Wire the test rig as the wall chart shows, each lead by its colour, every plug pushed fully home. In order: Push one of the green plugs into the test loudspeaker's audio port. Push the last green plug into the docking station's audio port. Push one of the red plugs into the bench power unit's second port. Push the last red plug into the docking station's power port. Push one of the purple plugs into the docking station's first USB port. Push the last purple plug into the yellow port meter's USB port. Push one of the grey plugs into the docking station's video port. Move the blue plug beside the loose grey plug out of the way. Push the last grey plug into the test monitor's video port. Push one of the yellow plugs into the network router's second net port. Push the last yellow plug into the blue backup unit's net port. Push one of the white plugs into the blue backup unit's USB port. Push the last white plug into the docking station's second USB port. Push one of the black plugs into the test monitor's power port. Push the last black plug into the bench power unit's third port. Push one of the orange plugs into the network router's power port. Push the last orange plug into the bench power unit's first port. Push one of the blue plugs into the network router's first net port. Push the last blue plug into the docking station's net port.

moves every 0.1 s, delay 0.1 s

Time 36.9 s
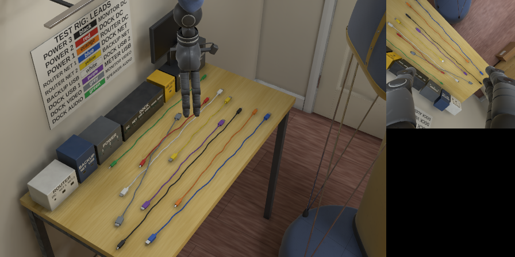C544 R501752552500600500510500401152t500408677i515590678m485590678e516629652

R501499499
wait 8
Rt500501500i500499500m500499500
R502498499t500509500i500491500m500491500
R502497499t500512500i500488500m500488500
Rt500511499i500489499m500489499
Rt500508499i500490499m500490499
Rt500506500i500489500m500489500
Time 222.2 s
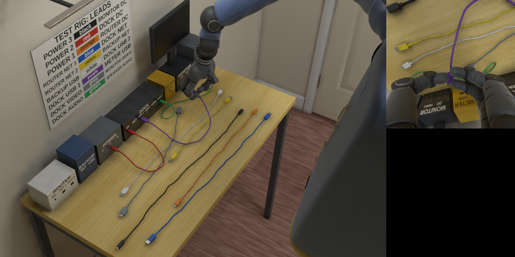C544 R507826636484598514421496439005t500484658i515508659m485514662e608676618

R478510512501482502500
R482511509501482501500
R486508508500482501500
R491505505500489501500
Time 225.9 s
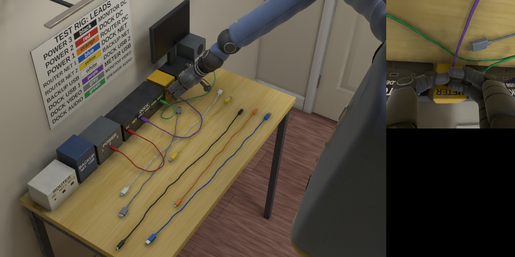C544 R487833648444579526452495413000t500488657i515505657m485506658e614689617

R505495497t500491502i500512503m500511502
R505492496t500486504i500516503m500516503
R505489494500499500500t500487503i500515502m500514502
R502486482500493498500t500493501m500509501e500491502
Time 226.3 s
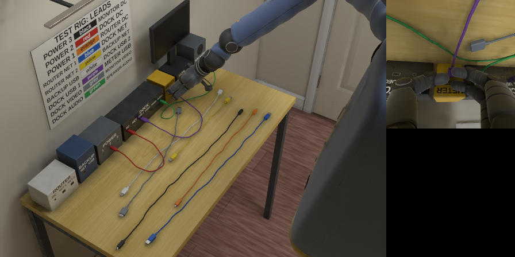C544 R488832648444579526452495413009t500483658i515514659m485514659e617688618

R499485469500487497500e500489502
R494486459499484496500i500502500e504499500
R492489453499484496500e498500500
R490492450499484496500
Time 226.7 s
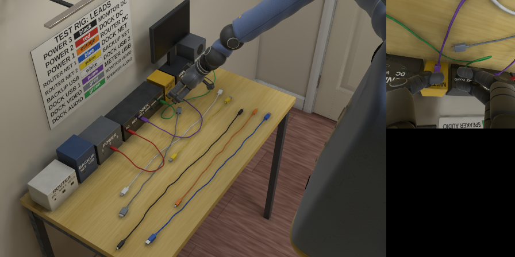C544 R487827636444581517466496406025t500476659i515523660m485523660e619684618

R488493450499483496500
R487493451499483496500
R487496450500484495500e474495497
R486496449500484495500e469494496
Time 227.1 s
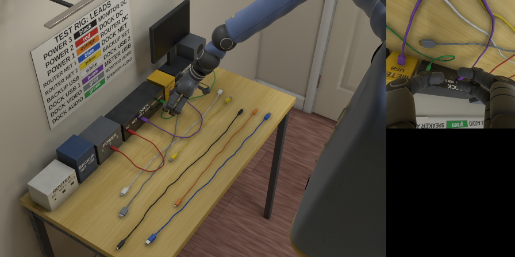C544 R482824614446584502490497401025t500475659i515523660m485523660e614682618

R485496450500484496500e468495495
R487498451501484496500e468497494
R486497450501484496500e467496493
R485497450501484496500e463497491
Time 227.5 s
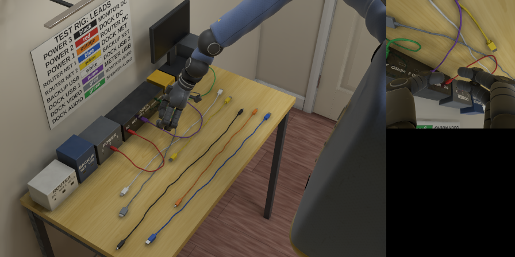C544 R476824592452587491514498401025t500476659i515523660m485523660e601679617

R485498451501484496500e460496489
R486499451502483496500e464506488
R486499450502483496500e470513488
R486500450502484496500e463507485
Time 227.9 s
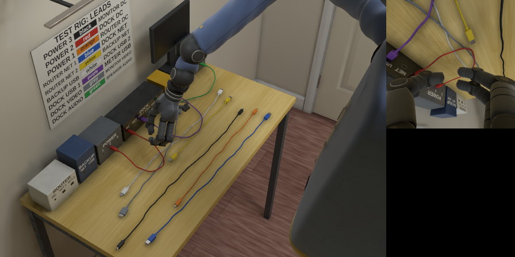C544 R469823571461590482539498408025t500476659i515523660m485523660e585678612

R485500451503485497500
R484499450503484497500
R486501450503484497500
R486503450503484497500e453498474
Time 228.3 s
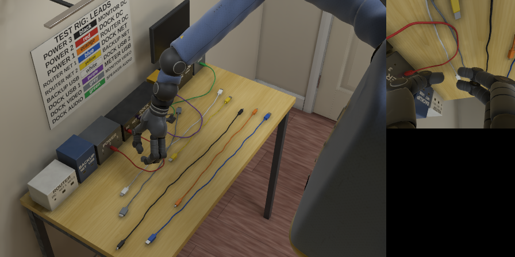C544 R462824549471593477560499420025t500476659i515523660m485523660e568679605

R486504450503484497500
R486505451504484497500
R486507452504484498500
R488509459504484498500
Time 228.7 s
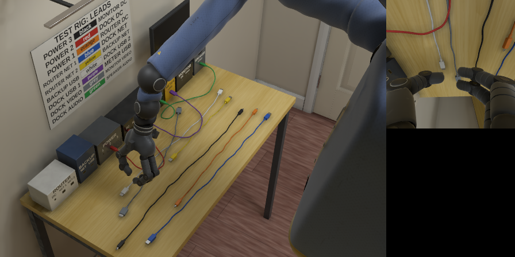C544 R455826527481595475578500437025t500476659i515523660m485523660e547679593

R491509467503485498500e465502469
R495508478503488499500
R497506487503492500500
R499503493501496500500
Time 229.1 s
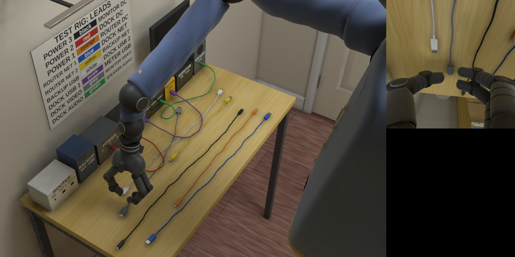C544 R451831513489597477590500456025t500476659i515523660m485523660e533679581

hold
hold
hold
R498513497501499500500
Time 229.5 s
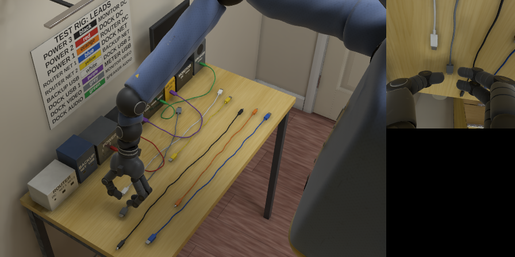C544 R451832511489597477591500459025t500476659i515523660m485523660e531680579

R497526495
R498525495500499500500
R499515498
R501507499
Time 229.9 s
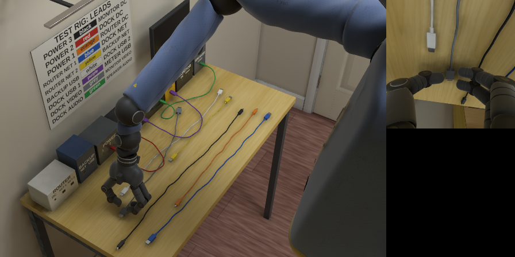C544 R450840510490597477592500460025t500476659i515523660m485523660e529686576

R501503500
hold
hold
Rt500505500i500496500m500495500
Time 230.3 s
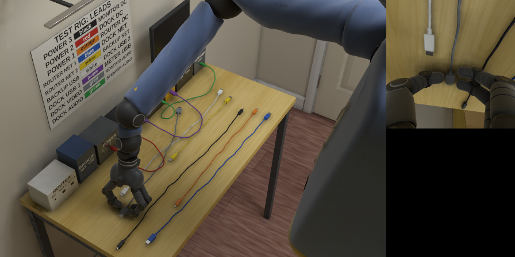C544 R450843510490597477592500460025t500476659i515523660m485523660e529688575

Rt500506500i500495500
Rm500495500
Rt500503500i500495501m500495500
Rt500503500i500495500m500495500
